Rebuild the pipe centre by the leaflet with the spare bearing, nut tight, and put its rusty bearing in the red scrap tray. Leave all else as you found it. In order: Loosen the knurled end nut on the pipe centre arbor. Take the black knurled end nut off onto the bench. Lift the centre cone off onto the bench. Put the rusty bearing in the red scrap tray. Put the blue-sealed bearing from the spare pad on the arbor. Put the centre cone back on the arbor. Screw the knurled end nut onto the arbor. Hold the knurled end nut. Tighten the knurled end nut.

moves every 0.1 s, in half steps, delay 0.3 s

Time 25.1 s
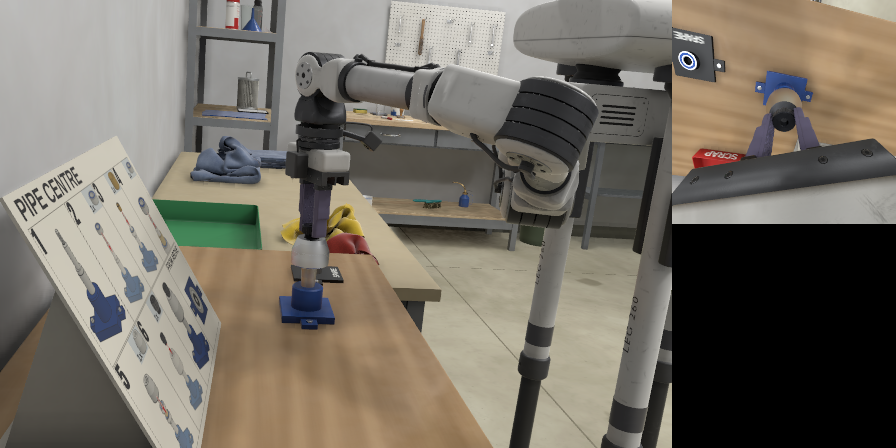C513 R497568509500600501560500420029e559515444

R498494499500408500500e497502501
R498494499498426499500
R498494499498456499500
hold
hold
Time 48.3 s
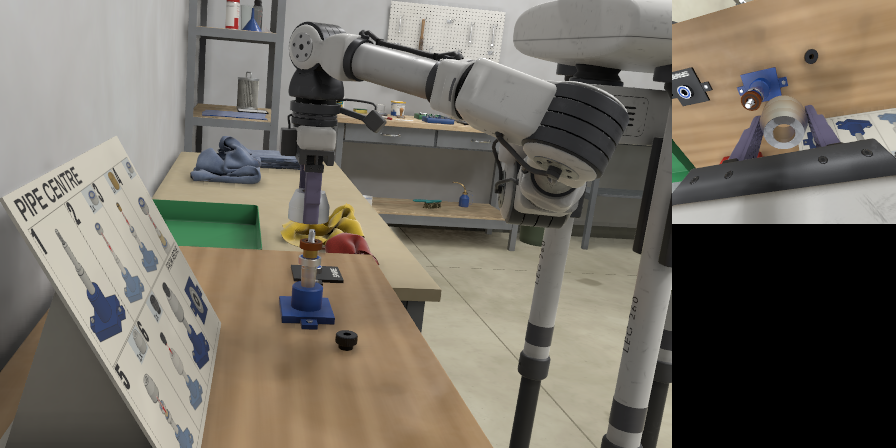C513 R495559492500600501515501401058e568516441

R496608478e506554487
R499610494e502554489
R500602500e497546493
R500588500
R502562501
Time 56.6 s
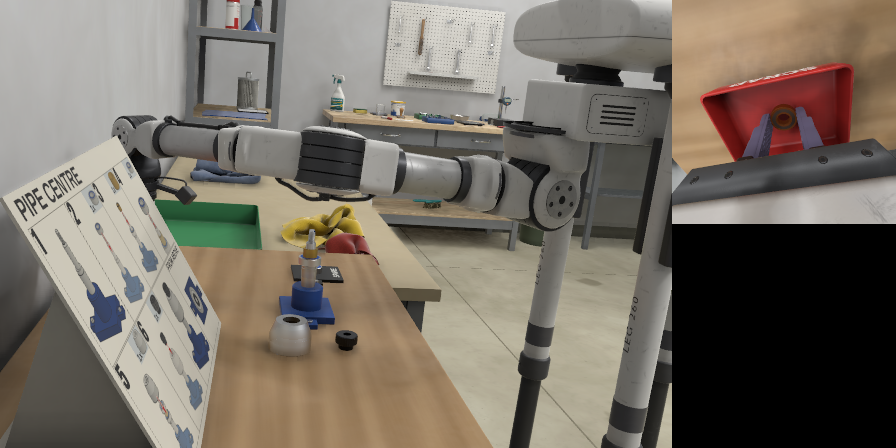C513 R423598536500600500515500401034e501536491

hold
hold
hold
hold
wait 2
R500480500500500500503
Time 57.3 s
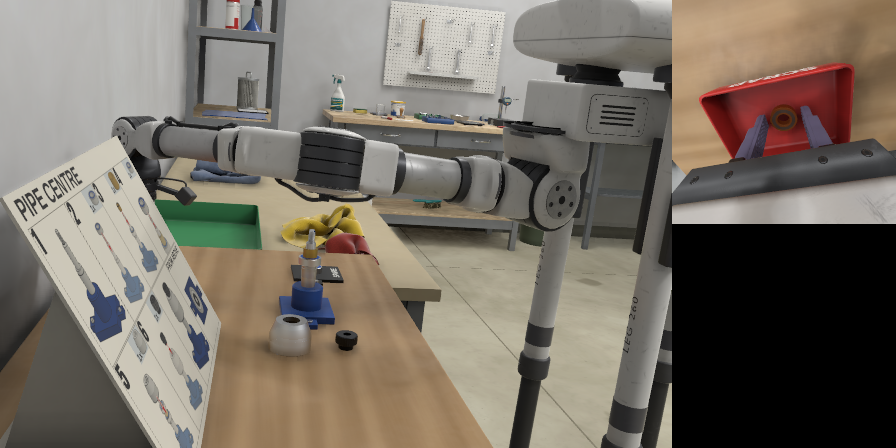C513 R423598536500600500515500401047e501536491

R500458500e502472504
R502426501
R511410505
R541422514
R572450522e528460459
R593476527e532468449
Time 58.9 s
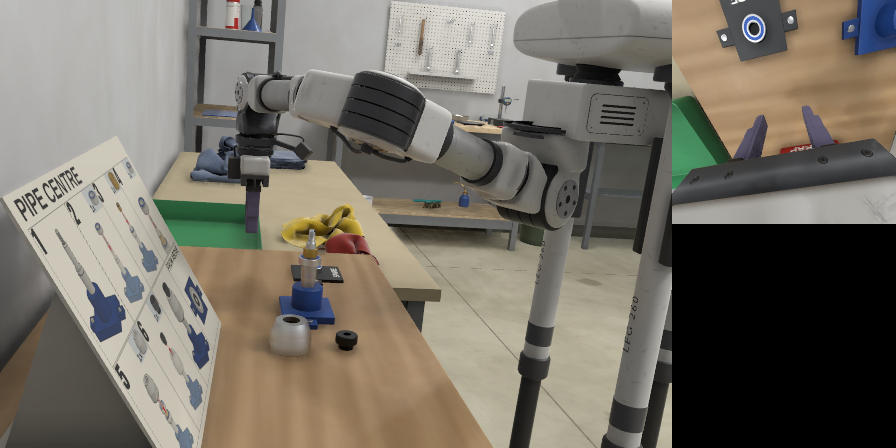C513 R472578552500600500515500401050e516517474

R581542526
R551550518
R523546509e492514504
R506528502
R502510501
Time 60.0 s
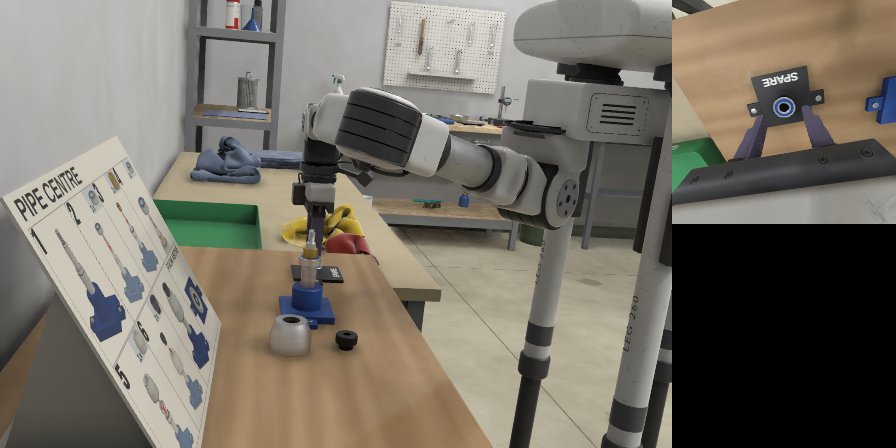C513 R498589560500600500515500401050e515522472

R502524501
R500508500
hold
hold
R500500500500500500460
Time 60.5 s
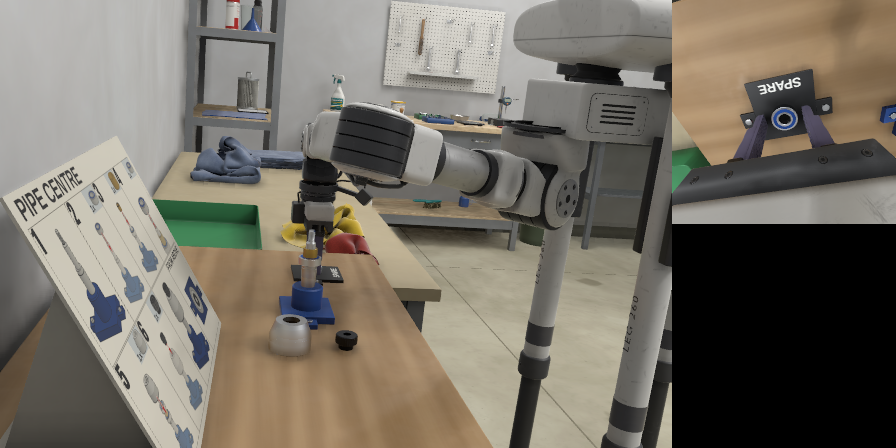C513 R498598560500600500515500401050e514527472

R500500500498500499460
R500500500498500499460
hold
hold
R500500500501500503463
hold
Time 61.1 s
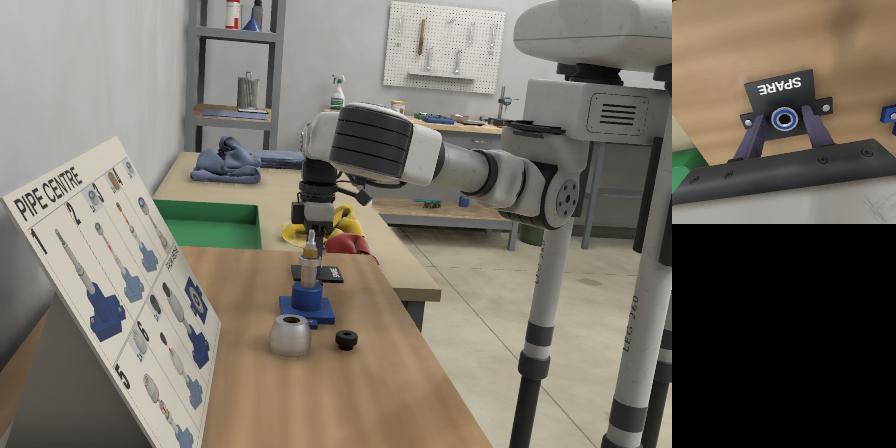C513 R498598560501600500515500401044e513527472

R500500500500500500500
R500490500
R500472500e507482497
R501442498e512468501
R500412500e516458498
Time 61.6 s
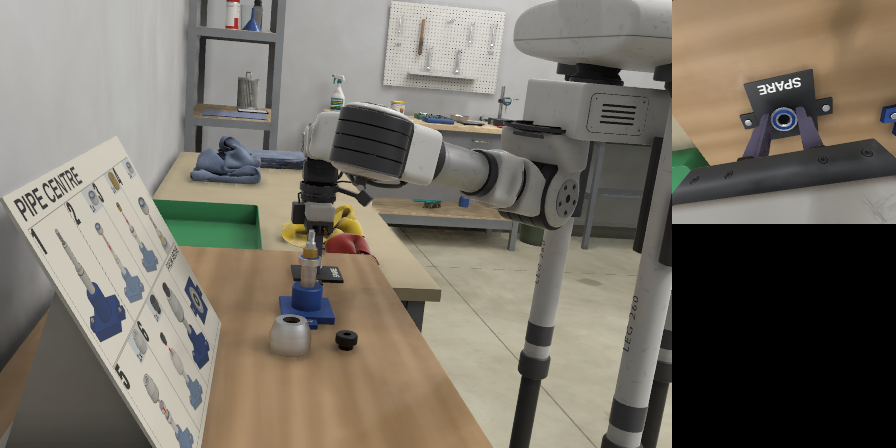C513 R498598560500600500515500401034e514526472

R501396496e521454495
R502392487e526456491
R501402467501500498500e537466474
R498418438
R496444413
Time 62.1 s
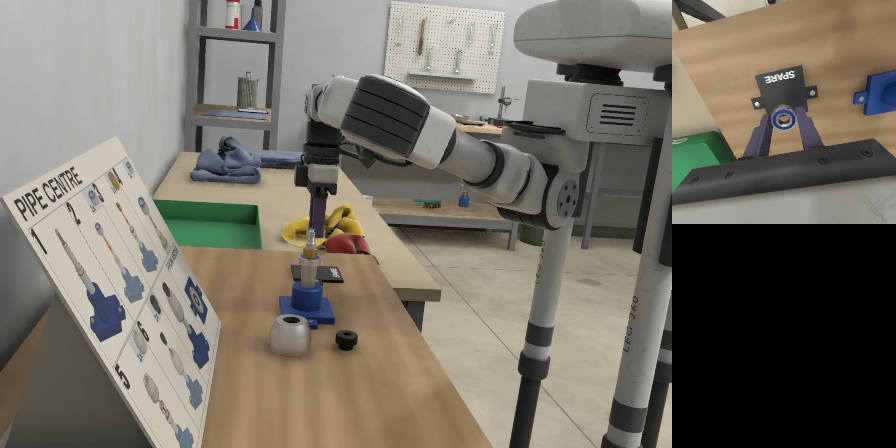C513 R498578559500600500515500401034e517518472

R497470398
R497490391e573522431
R496498388e578524435
R496500388e577530441
R497500391e578524449
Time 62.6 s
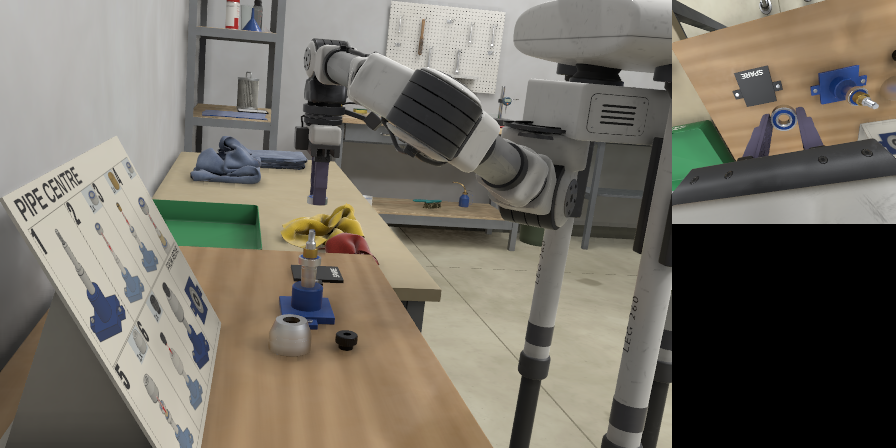C513 R498562540500600501515501401034e531515459

R496502406e578498464
R497504430e561488478
R498504460e534494489
R500502483e513500495
Re503498499
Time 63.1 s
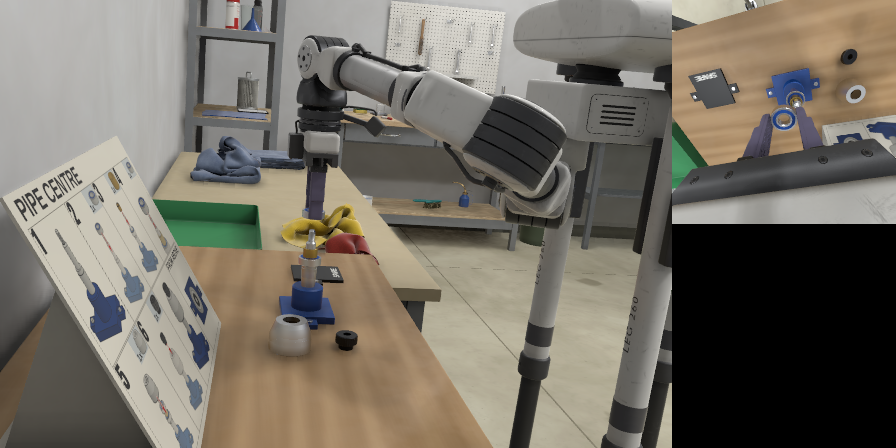C513 R497562513500600500515500401034e552521445

hold
hold
R499512502
R499526502
R500536500
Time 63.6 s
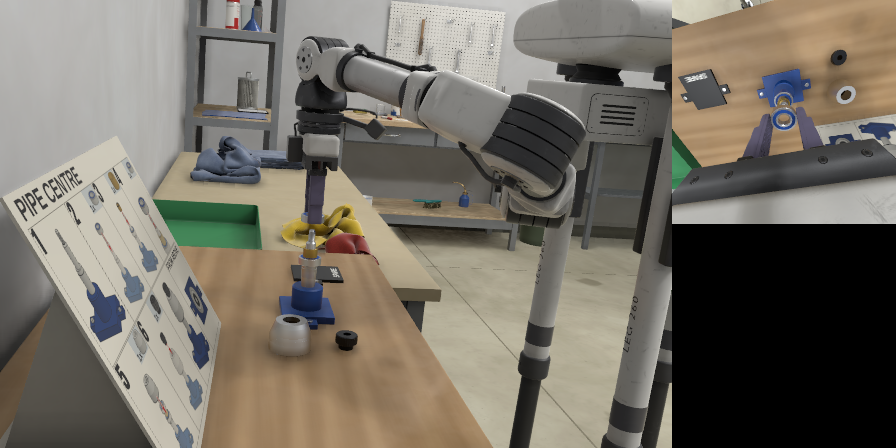C513 R497563509500600500515500401034e556520443

R500536500
R498534499
R500530500
R500518500
hold
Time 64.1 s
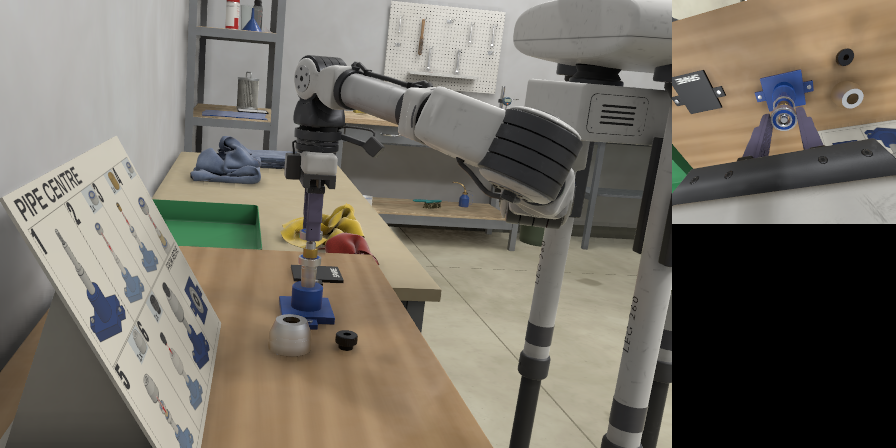C513 R497570509500600500515500401034e556523442

hold
R497502501500500500513
hold
hold
hold
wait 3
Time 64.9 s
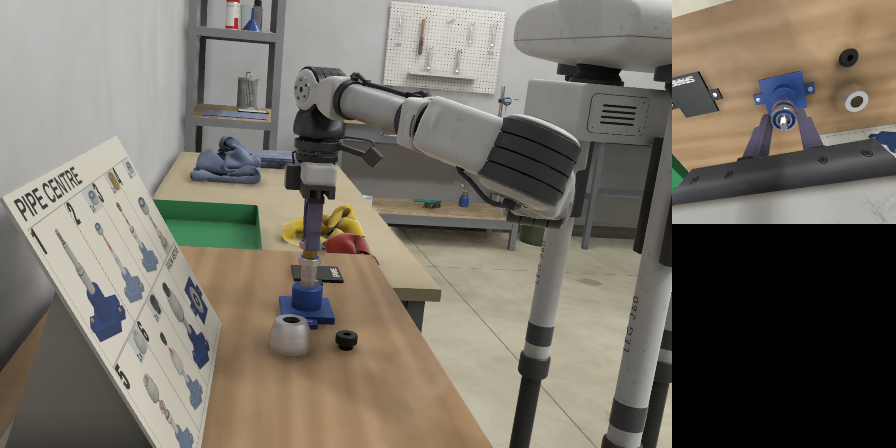C513 R497573509500600500515500401034e556525442

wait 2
R500482500500500500527
R501460498e508476503
R501438491
R500430476
R492452444
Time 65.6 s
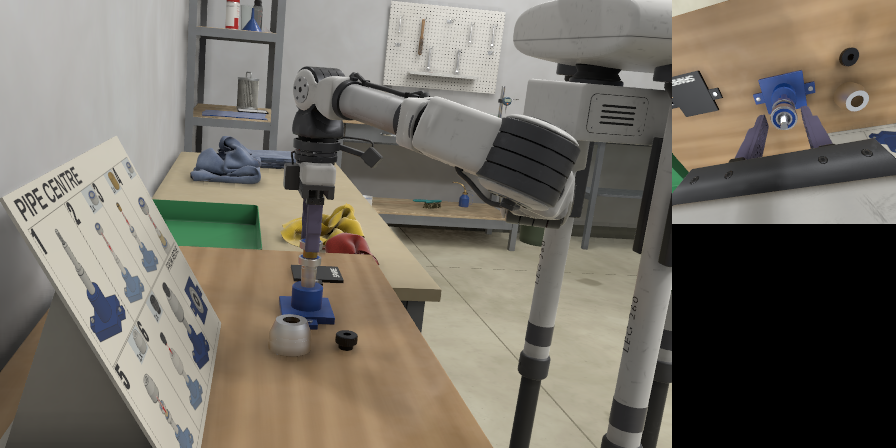C513 R496572509500600500515500401047e556525442

R489480413e553494486
R488500397e565488486
R489512396500500500500e557500488
R489534406e542526485
R489560420e531542483
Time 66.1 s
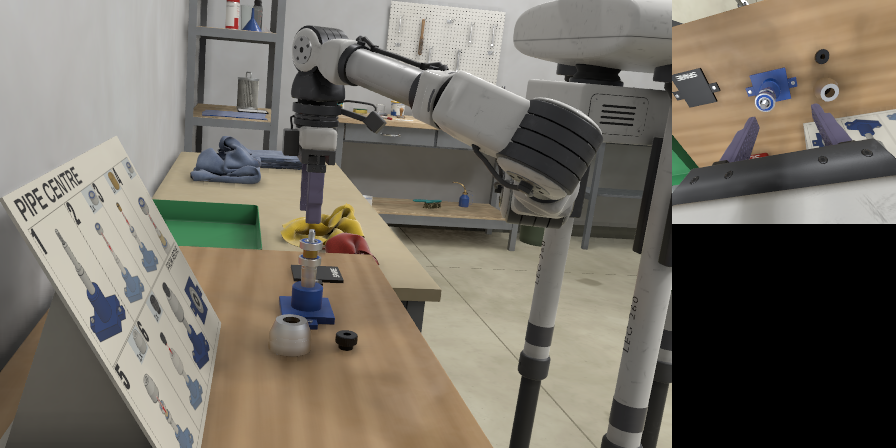C513 R495559498500600500515500401074e563520441

R493582447e520548485
R498592472e511548488
R500578490e506538492
R498554499e503524495
R500528500
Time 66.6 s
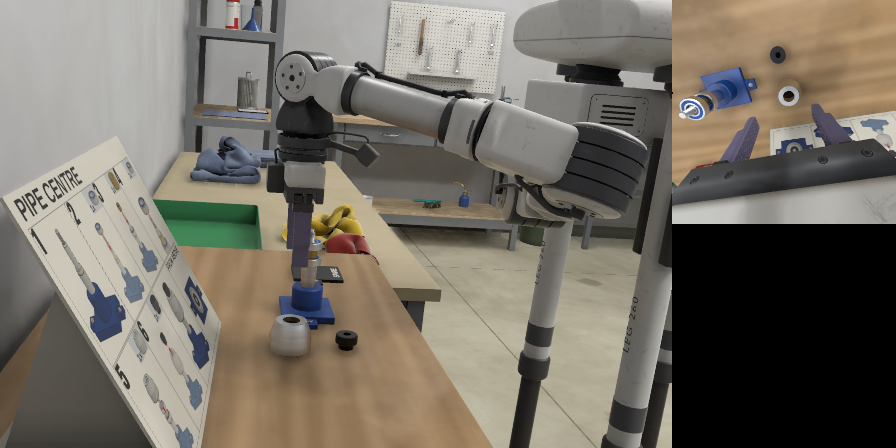C513 R493571476500600500515500401074e573527437

hold
R500500500
hold
R500502500
R500512500
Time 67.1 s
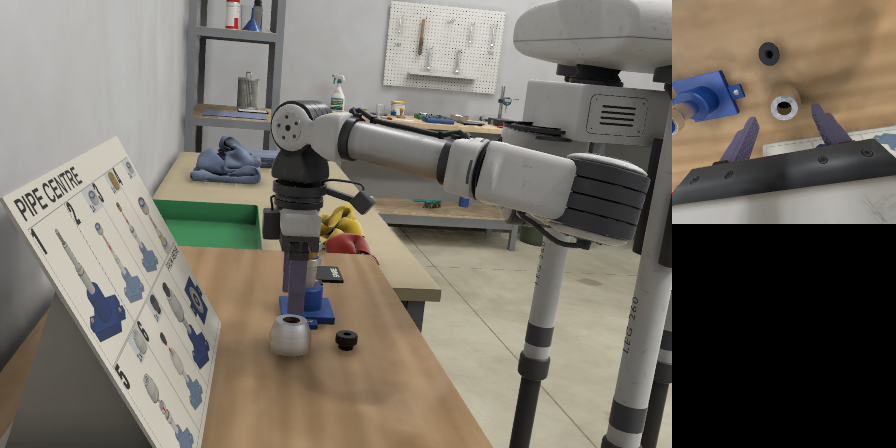C513 R493583475500600500515500401074e574533436

R500526500
R500538500
R500546500
R500546500
R500542500
R500536500e501514498
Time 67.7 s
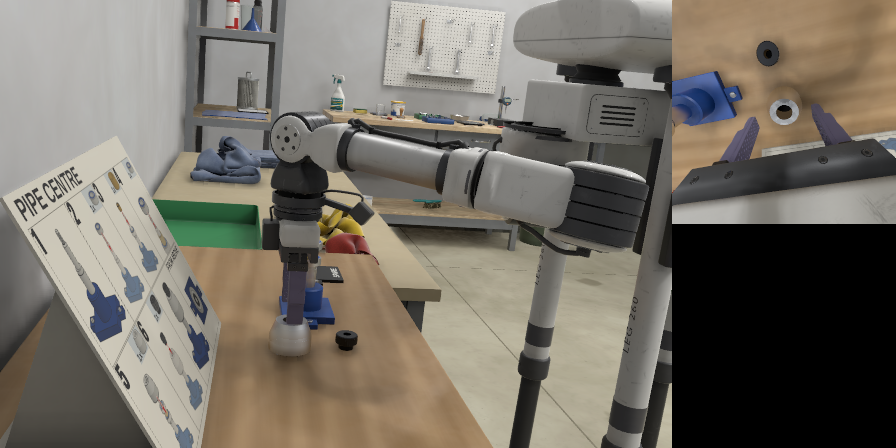C513 R493588475500600500515500401074e574535436

R500530500e500504500
R500516500e500504500
hold
hold
hold
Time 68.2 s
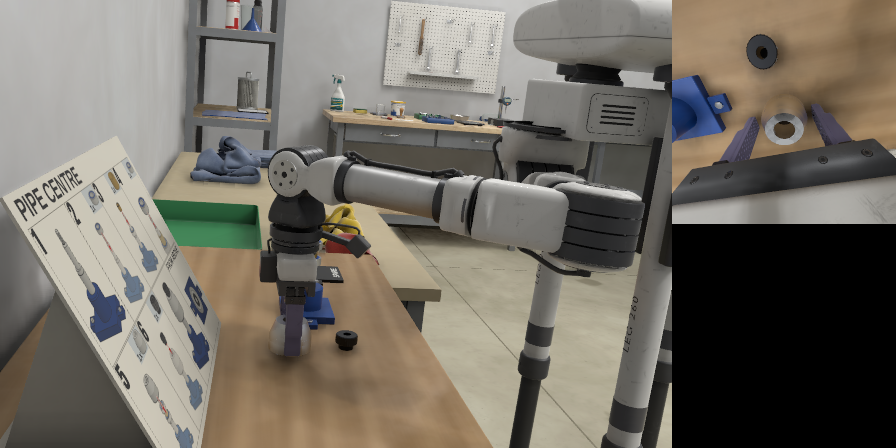C513 R493598475500600500515500401074e574540435

R500500500500500500460
R500500500500500500460
R500500500500500500460
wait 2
R500500500500498500460
R500498500500500500490
R500482500500500500490
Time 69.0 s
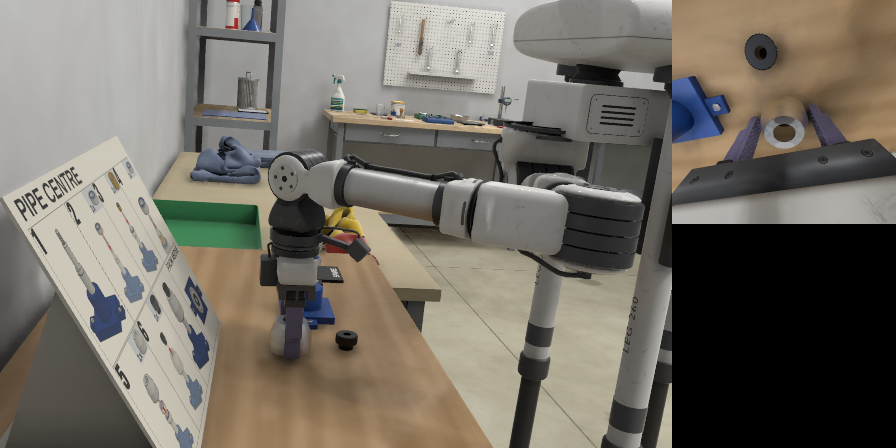C513 R493599475500600500515500401060e574541435

R500460500500500500490
R500428500
R502400501e501450506
R501388506e500442507
R502392511e493446510
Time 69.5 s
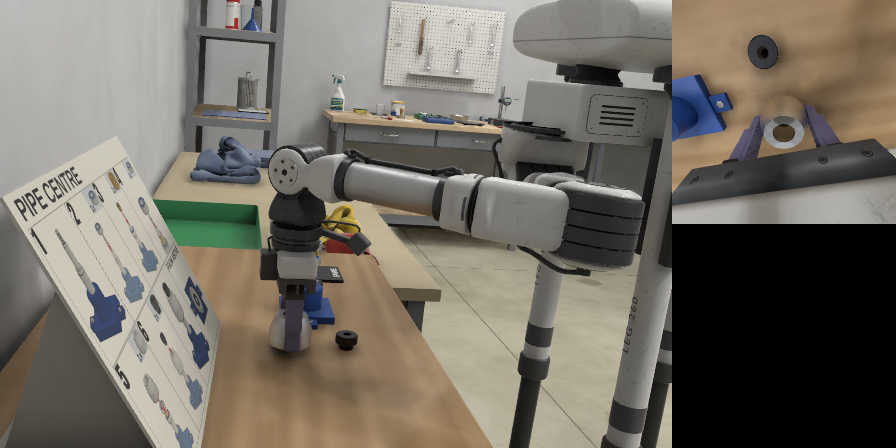C513 R493595475500600500515500401057e574539435

R504404534e487448513
R507418558e480448515
R509444583e470458516
R511470597e463468516
R511488604e454474517
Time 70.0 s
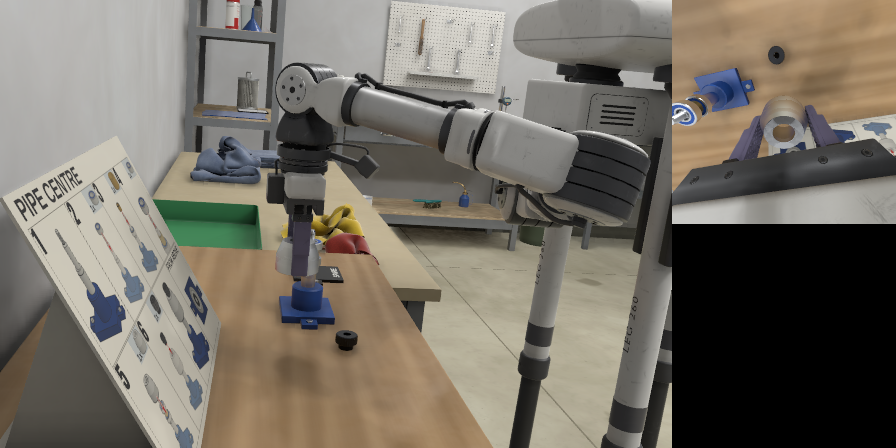C513 R493569478500600500515500401057e573526438

R512494600e449476521
R509500579e459482518
R506502552e475488512
R502502526e486494507
R502498508e497498501
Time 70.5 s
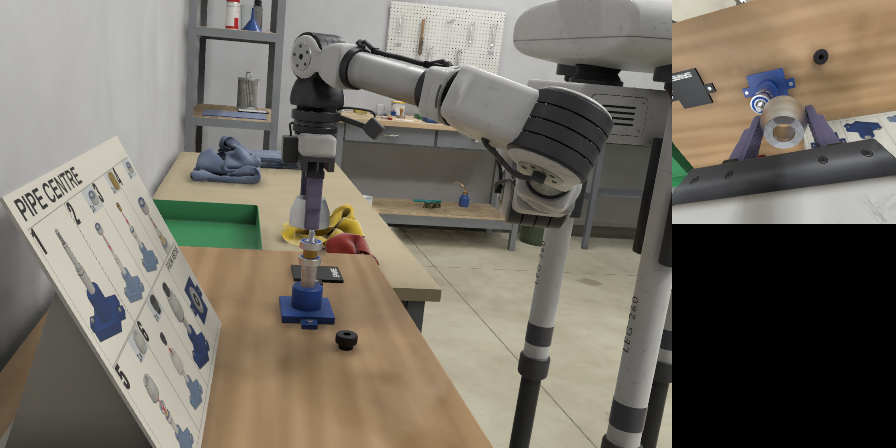C513 R496562502500600499515499401057e562517443

Re501500498
hold
R500500500
R498510499
R498522499
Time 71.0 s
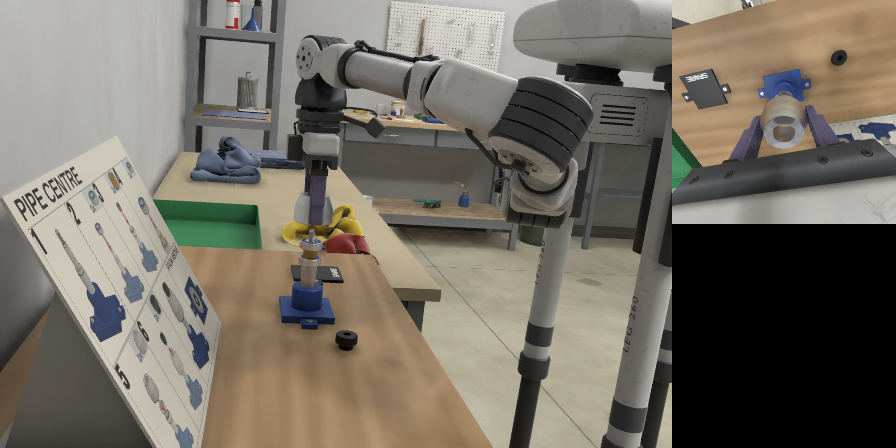C513 R497562509500600500515500401057e558515444

R498528499
R500530500
R500530500
R500532500e499510497
R498532499e499510497
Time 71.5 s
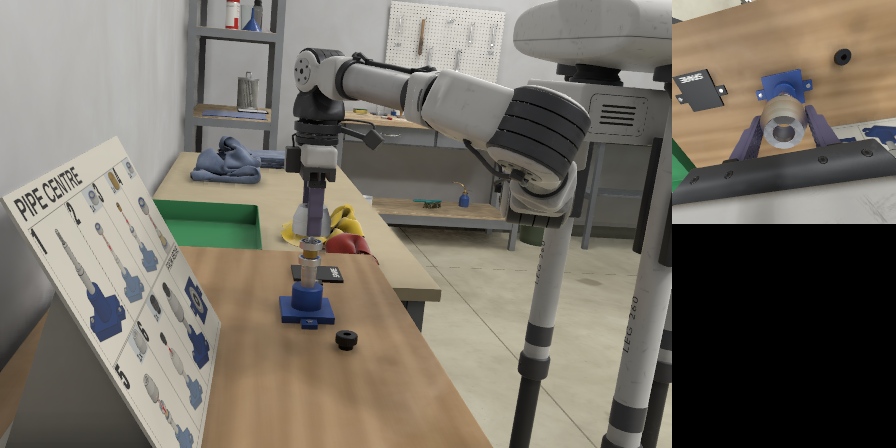C513 R496567509500600500515500401057e558517444

R497532501e501510496
R497528501
R497524501
hold
R496502499
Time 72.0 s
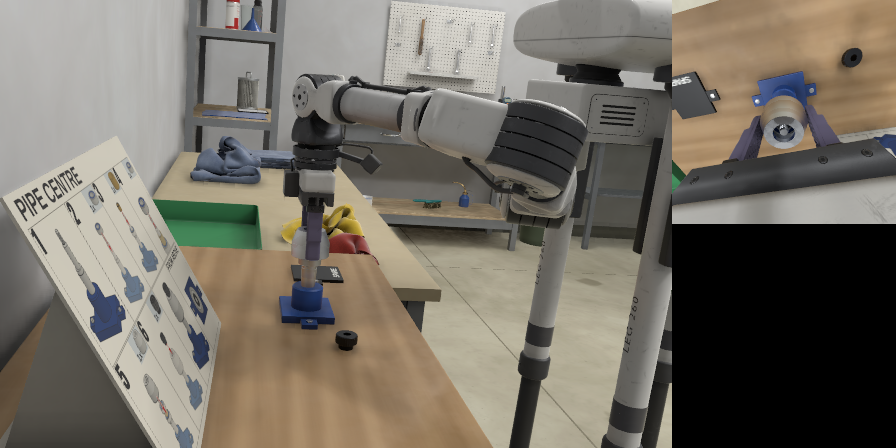C513 R497576509501600500515500401057e557521443

hold
hold
R497504501500500500512
hold
hold
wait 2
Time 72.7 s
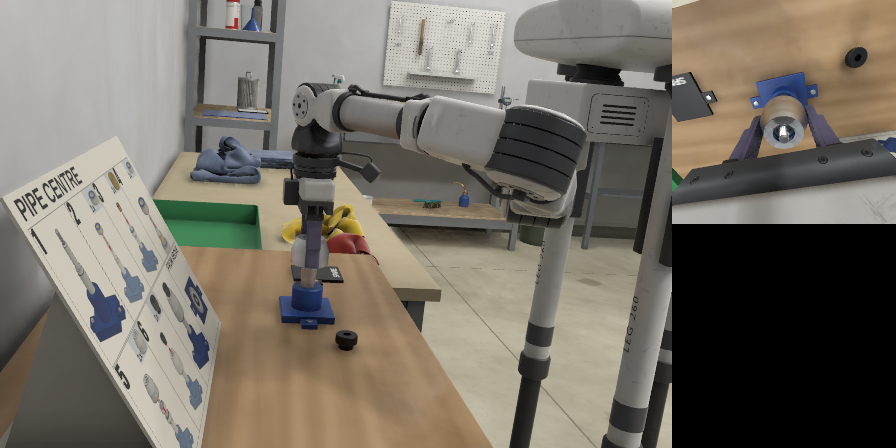C513 R497579509500600500515500401057e557522442

hold
hold
hold
R500480500
R500460500
R501436498
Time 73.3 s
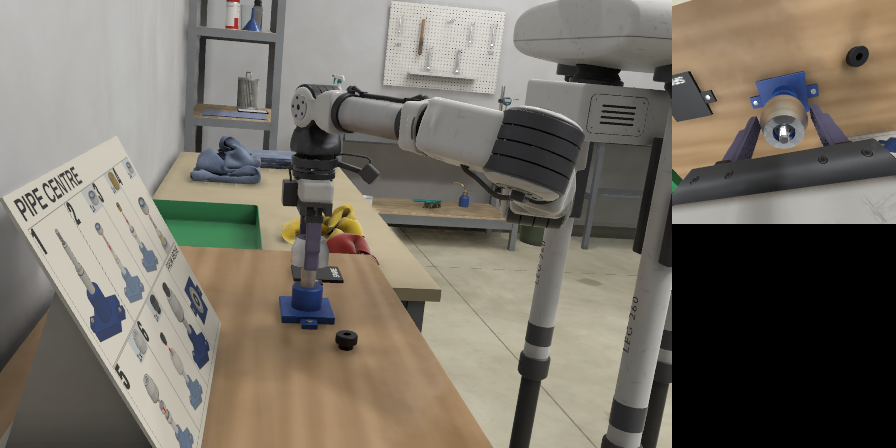C513 R496579509500600500515500401069e557523442

R503424495e512466508
R513426477e532470500
R523442455e551488489
R536468430e573510477
R545492412e588526473
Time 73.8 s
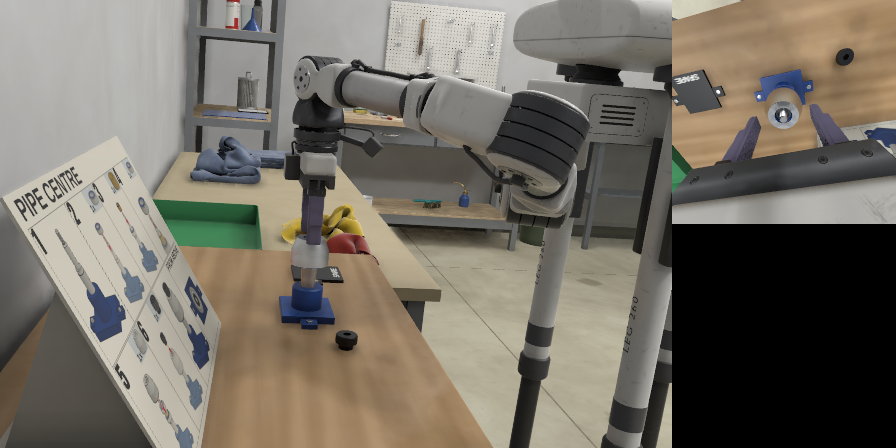C513 R497567509500600500515500401069e558518443

R549512407500500500500e599532475
R545528412e604510489
R537554428e587514494
R528578449e559536492
R513596470e530552489
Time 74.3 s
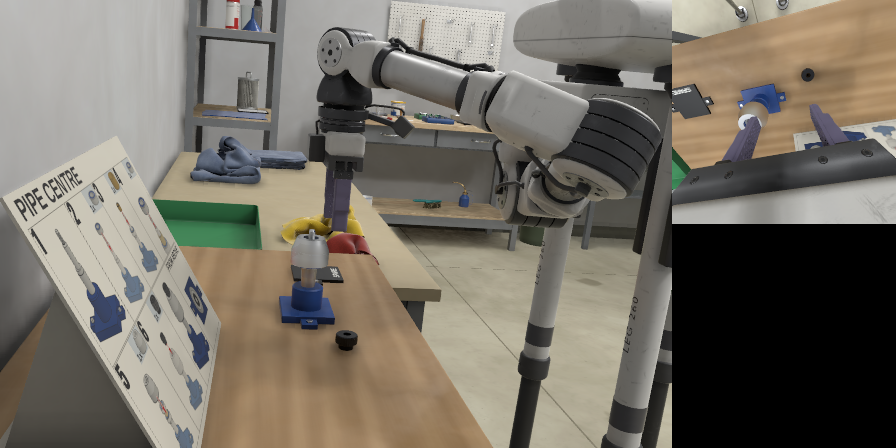C513 R506560491500600500515500401069e578520439

R505598486e511548491
R502580497e502536494
R500554500e501524496
R500528500
hold
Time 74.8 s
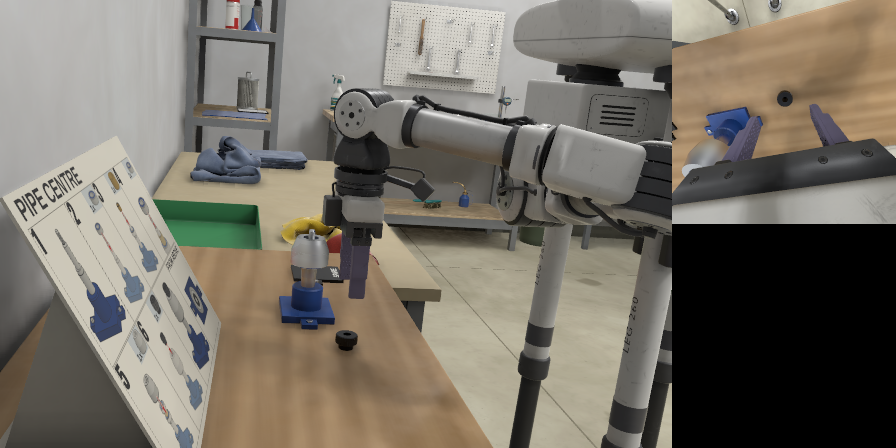C513 R512581479500600500515500401069e592530436

hold
hold
hold
R500510500500500500474
R500520500
R500534500
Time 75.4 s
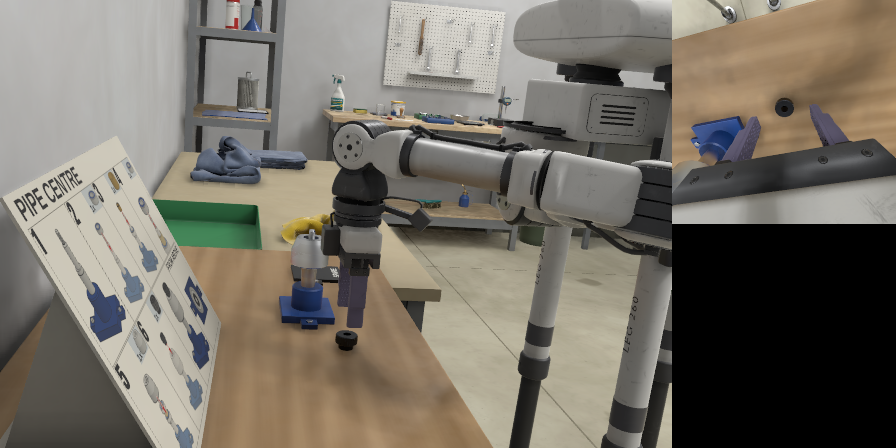C513 R512588479500600500515500401069e592533436

R500542500
R500538500
R500526500
R500514500
hold
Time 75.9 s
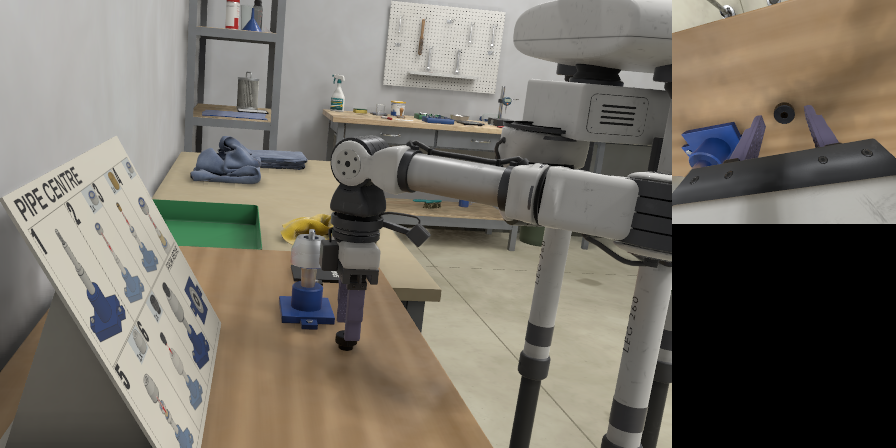C513 R512594479500600500515500401048e592537435

hold
hold
R500498500500500500460
R500498500500500500460
R500500500500500500460
hold
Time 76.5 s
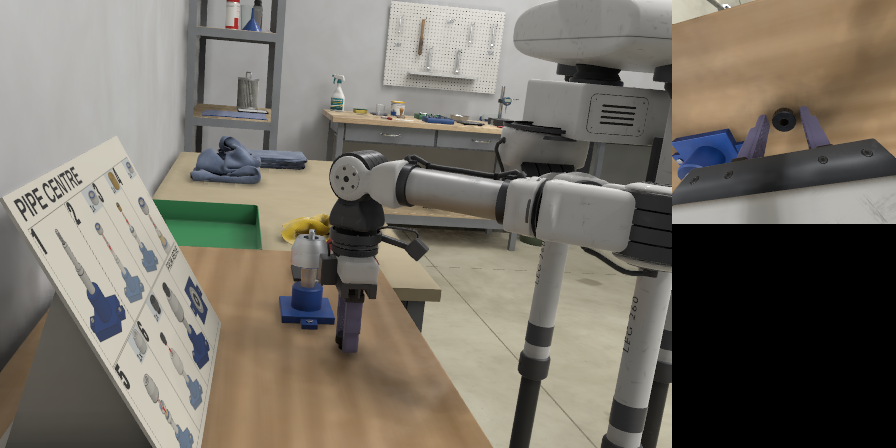C513 R512598479500600500515500401043e592539435

hold
R500500500500500500469
hold
hold
R500490500500498500500
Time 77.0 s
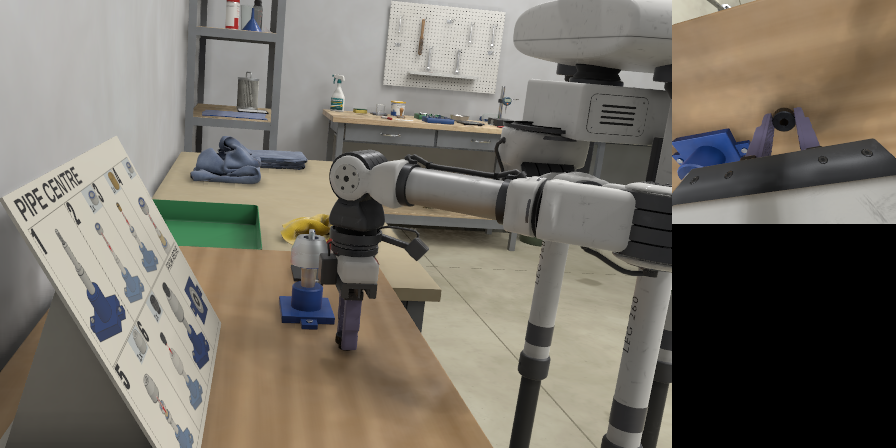C513 R512598479500600500515500401028e592539435

R500472500500496500500e501478503
R500446500500480500500
R500418500500456500500
R499400502500436500500
R498392506500426500500e500424517
R491398520500418500500e491410523
R479410541500410500500e467420524
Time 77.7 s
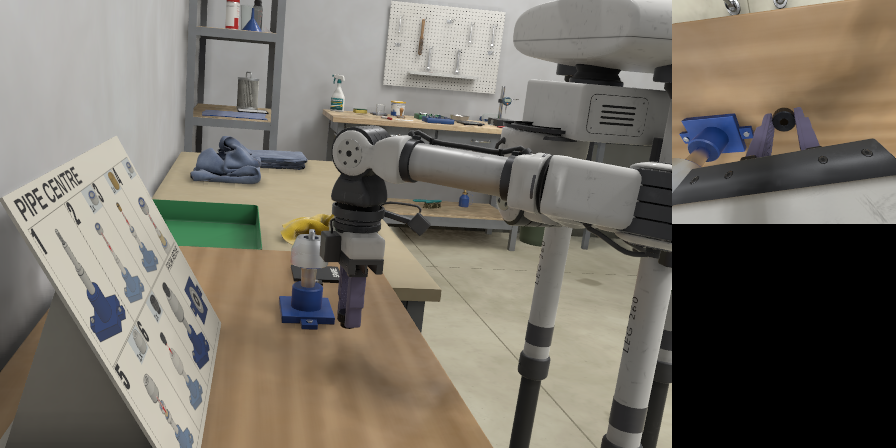C513 R512587479500600500531500405028e592532436

R468434565501408498500e439444519
R458464583501412498500e413470514
R454484592500420500500e400488512
R453496594500426500500e390508512
R459500581500438500500e403512514
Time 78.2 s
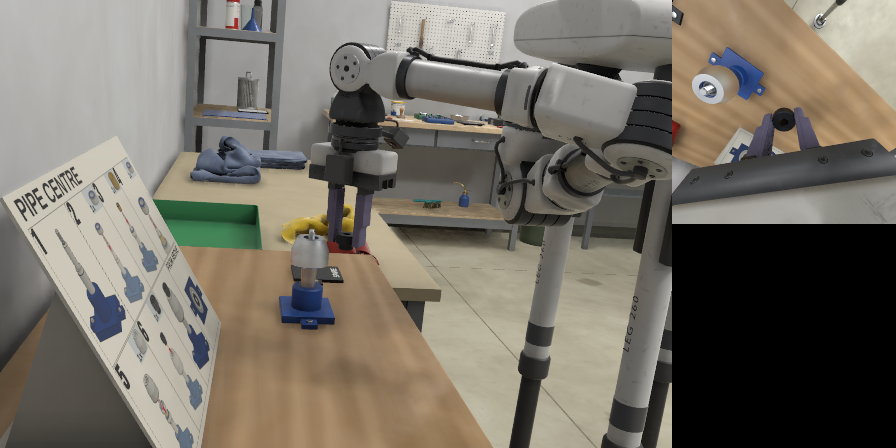C513 R508563487500600500588500453028e586512441

R472504556500454500500e438498516
R484504530499472502500
hold
hold
R500500500
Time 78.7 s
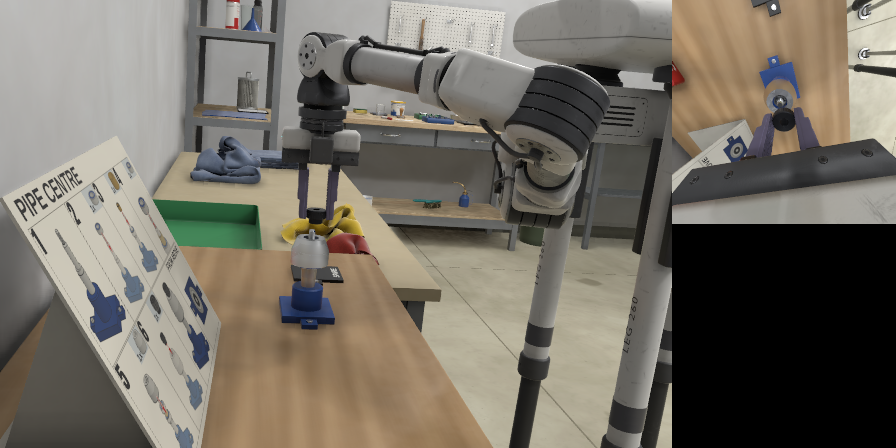C513 R497561508501600500599499511028e561511445

hold
R500506500
R501518498
R501528498
R500530500
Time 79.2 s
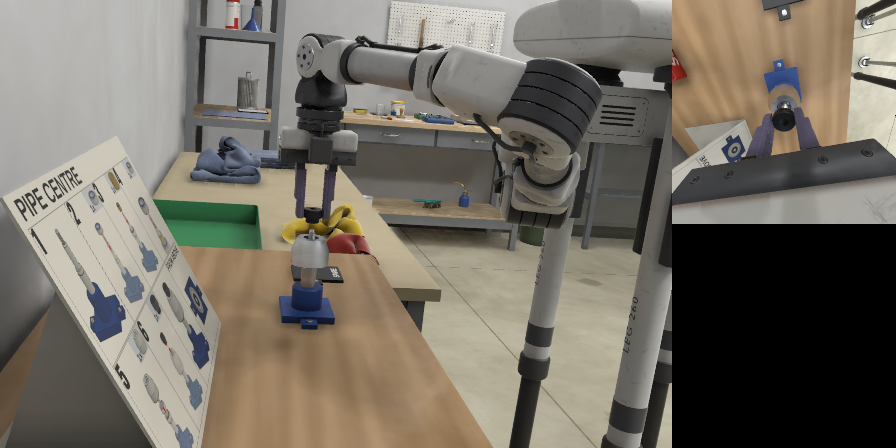C513 R497562509500600500599500516028e560510446

R500522500
hold
hold
R498504499502530501500
R498504499502566501500
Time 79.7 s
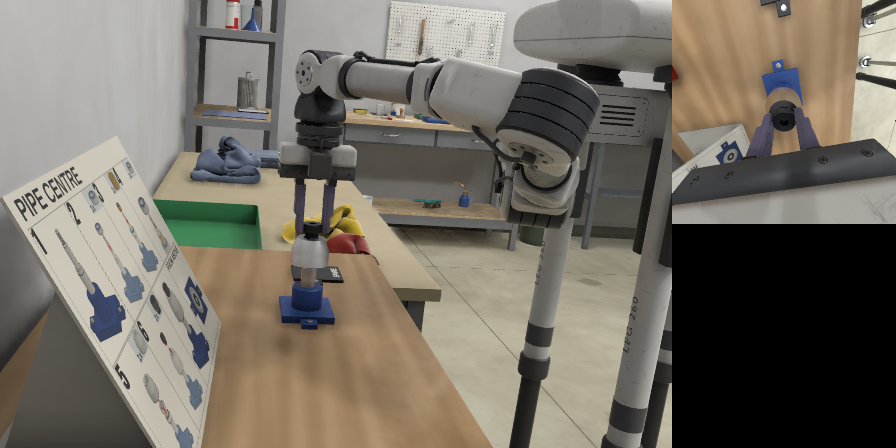C513 R497567509500600500599500516028e560513445

R498506499500592500500e483544489
R498506499500606500500
R498506499500614500500e482548490
R498506499500614500500e493520495
R498506499501614498500e497510498
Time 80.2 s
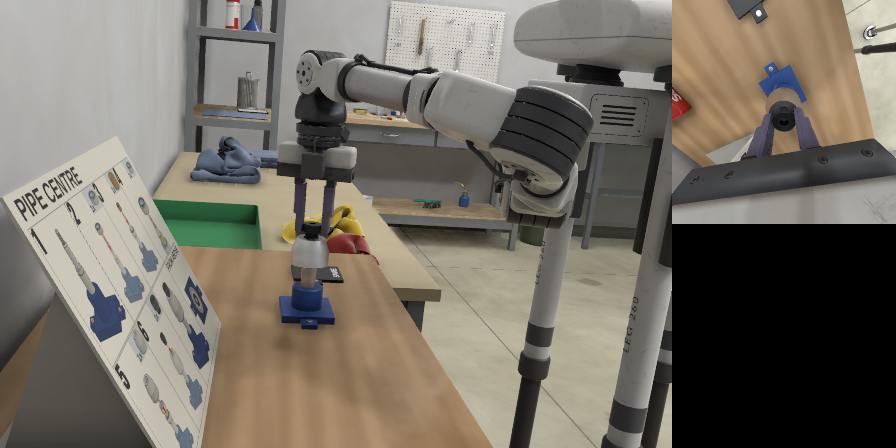C513 R497567509500600500597500477028e558519443

R498506499501616498500e501502498
R498506499503616499500e501506498
R498506499502614501500e503500499
R498506499502614501500e498508499
R498506499500616500500e503498499
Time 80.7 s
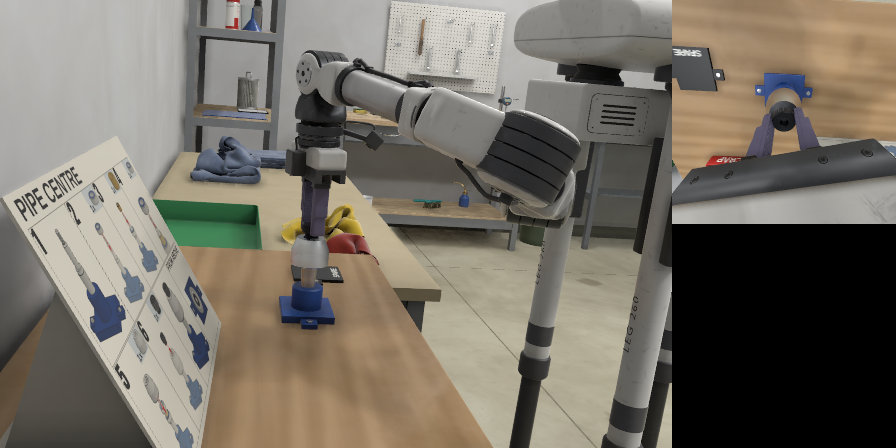C513 R497567509500600500530500405028e555524442

R498506499500616500500e498508499
R498506499503614499500e503500499
R498506499503614499500e498508499
R498506499502616501500e502498501
R498506499502616501500e498510499
